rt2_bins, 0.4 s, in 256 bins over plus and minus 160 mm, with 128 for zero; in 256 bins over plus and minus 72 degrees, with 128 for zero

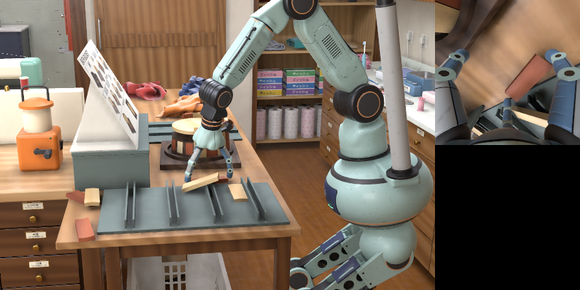R 439 79 35, 13 -21 -97, -33 91 -24, 138, tips 0 -77 146, 67 38 147, -67 38 147. Base. Camera 464 1737 633, -4 -95 -30, -100 4 0

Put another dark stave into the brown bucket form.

0 128 128 124 128 128 128 8 128 128 128 128 128 128 128 128 128 128 128 128
